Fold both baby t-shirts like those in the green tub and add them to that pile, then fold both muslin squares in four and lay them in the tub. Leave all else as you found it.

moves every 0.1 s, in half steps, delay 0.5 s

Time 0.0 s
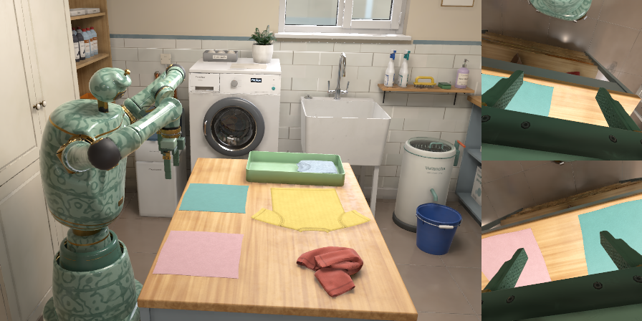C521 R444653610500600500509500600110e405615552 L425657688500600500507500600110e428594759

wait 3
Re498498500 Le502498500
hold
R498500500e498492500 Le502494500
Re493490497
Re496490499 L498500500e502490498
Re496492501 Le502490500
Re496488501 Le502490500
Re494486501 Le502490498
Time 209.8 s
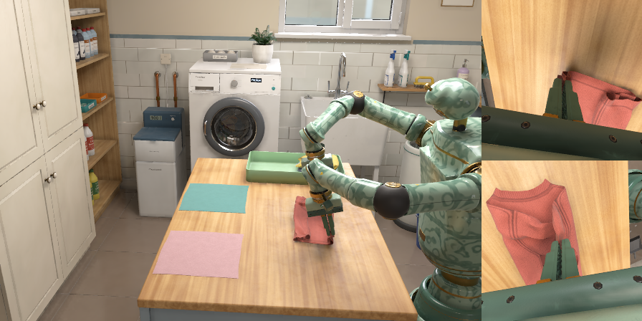C521 R577679628526597496595474485003e613610678 L578690566531595496406531515003e600629509

R494530498500500498500e496536494 L500510500498500494500
R500516500 L500504500
hold
hold
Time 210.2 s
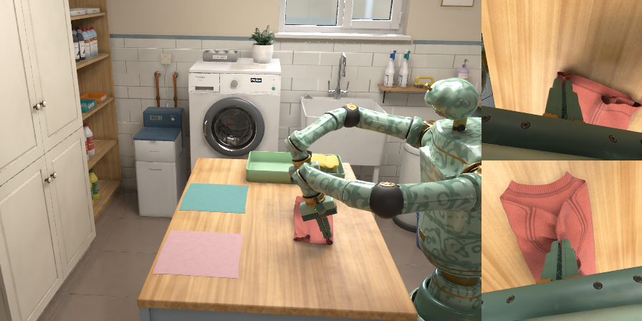C521 R570687629532595495594468485003e609621672 L576692566539592494409539515003e599631514

hold
hold
R500498502
R500498502
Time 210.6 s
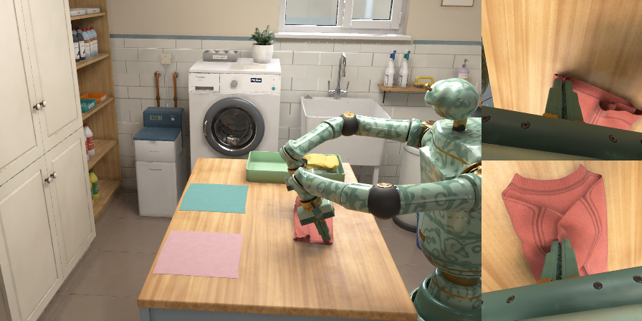C521 R569693629534594495593466485003e608625672 L576694566542591493410542514003e599632515

hold
hold
hold
hold
hold
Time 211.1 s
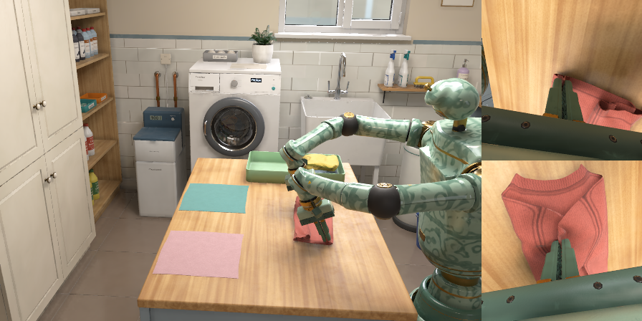C521 R568693629533594495593466485003e608625672 L576694566541591493410542514003e599632515

hold
R500498500500500500525 L498496500500500500525
R498494500 L494494500
R496492500 L494494502
R496494500 L494494502
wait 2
R502498500
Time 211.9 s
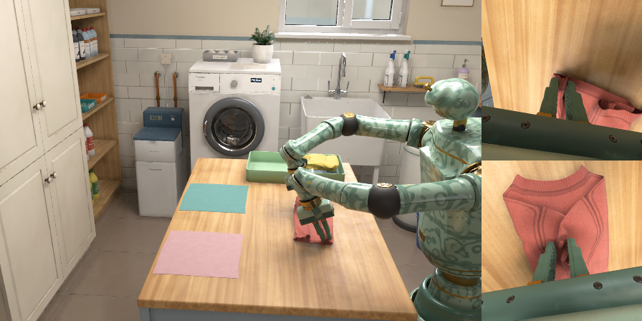C521 R568693629533594495593466485028e608625671 L575694566541591493410542514028e599632516

hold
R500498500 L500498500
R494494500 L492498501
R486490501e497510490 L482496503
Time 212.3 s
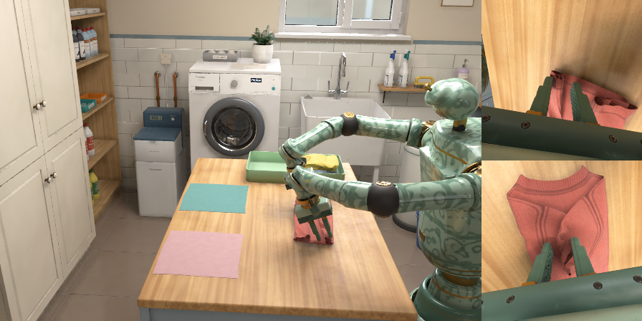C521 R567692629533594495593466485028e608625671 L574693566541591493410542514028e599632517

R480484503e495512484 L474490506
R478478505e495510482 L470484506
R482468503500500500500e497504484 L474476504
R486464501e499500486 L480470503
R490466501500494506500e500496498 L490470501501494510500
R492470499501488512500 L498474500501488518500
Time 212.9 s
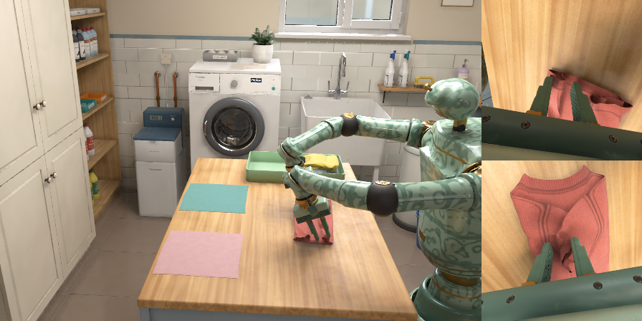C521 R565690630534594495593466485028e608626669 L571693567542591493410542514028e598631520

R492472497499486516500 L502476500501484520500
R492474495499484518500 L504478500501484522500
R492476495501482518500 L508480499500484524500
R491478491499482518500 L510480497500482524500
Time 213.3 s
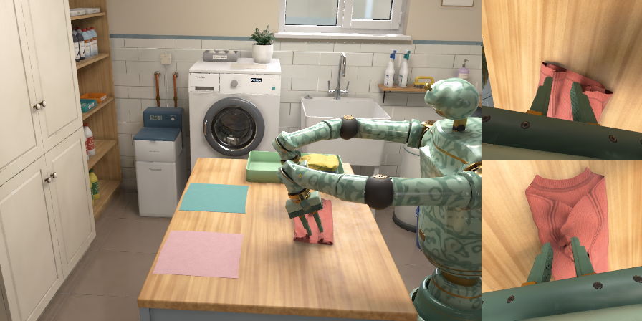C521 R561684630533594495593466486028e607627666 L565687568541591494410541514028e598628523

R493482486499484516500 L514482497501482522500
R493484484499484516500 L516484497502484524500
R495486482499484518500 L522488497502484524500
R497488484499484516500 L526490496501484522500
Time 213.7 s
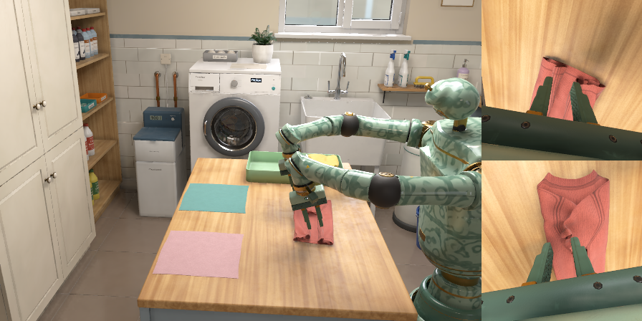C521 R559678630522598498598478497028e608623670 L566683568526597498403526503028e600623513

R497492486499486514500 L524494496501486516500
R497498488501490510500 L518498497501490512500
L510498497
hold
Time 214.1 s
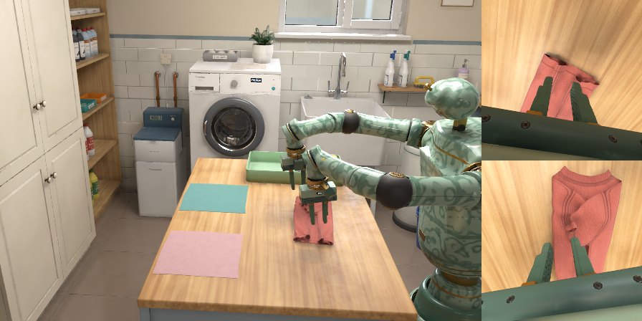C521 R557674627509600500599491510028e609622672 L569679567507600501401507490028e603620504

R502498500
hold
hold
hold
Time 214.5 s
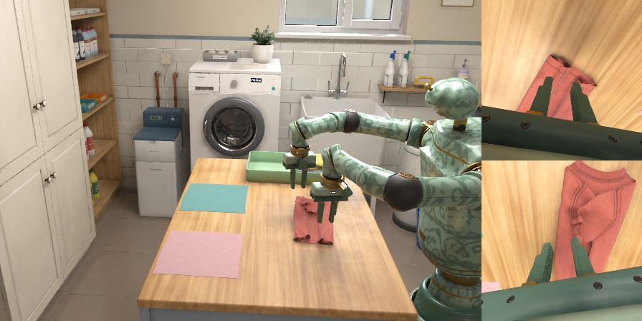C521 R556673624500600500598500519028e609623672 L573678567494600502402495481028e605618500

B501501500
B504504500
B509508500
B513511500
B515514500
B516515501
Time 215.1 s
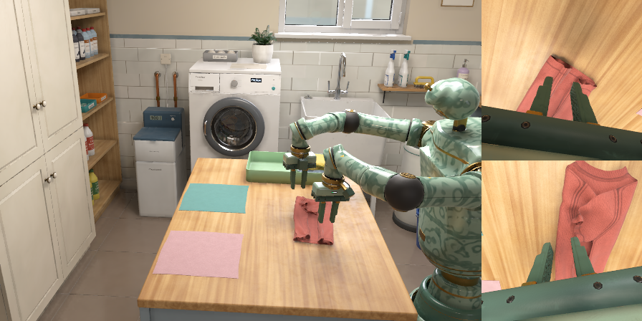C521 R556673624500600500598500519028e609622672 L573678566495600502402495481028e605618499

B516515501
B515514500
B513511500
B509508500
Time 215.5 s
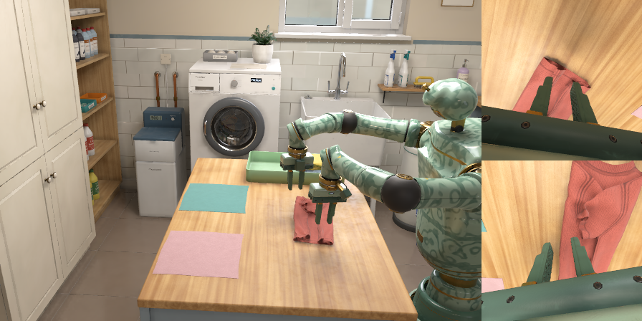C521 R550673619500600500598500519028e603623668 L567678562495600501402495481028e599618495

hold
hold
hold
hold
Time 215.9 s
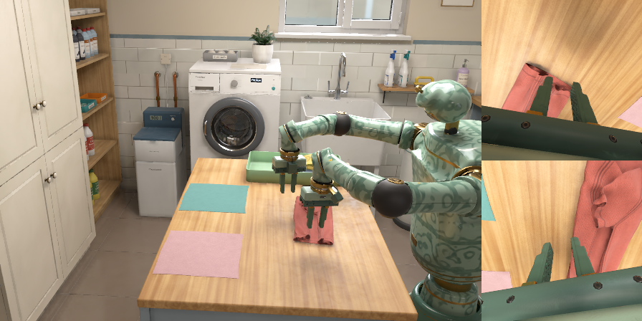C521 R544673614500600500598500519028e596623662 L561678557495600502402495481028e592618489

hold
hold
R502498500
hold
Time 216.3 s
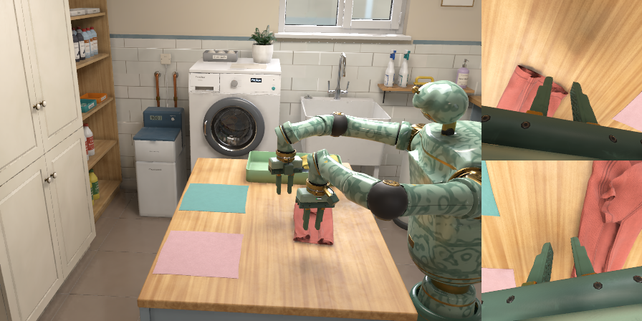C521 R543673613500600500598500519028e595622661 L560678555495600502402495481028e591618489

hold
R502498496500494500508 L508500499500494500508
R502498494498486498500 L518500499502486502500
R501500488498480496500 L526498498502480502500
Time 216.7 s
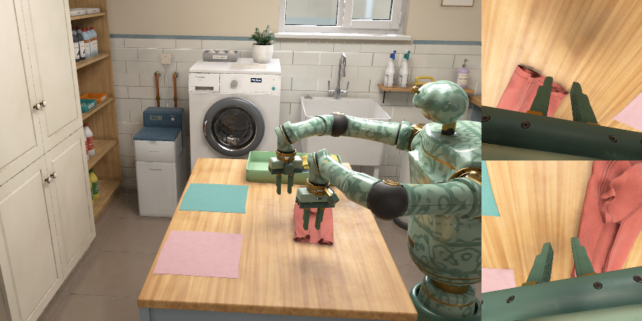C521 R543673613500600500598500519028e595622661 L560678555495600502402495481028e591618489

R501502484498474496500 L530498498502474502500
R499502482498470496500 L530500500504470502500
R501502478498470496500 L530502500504470502500
R500502476498472498500 L528502500502472500500
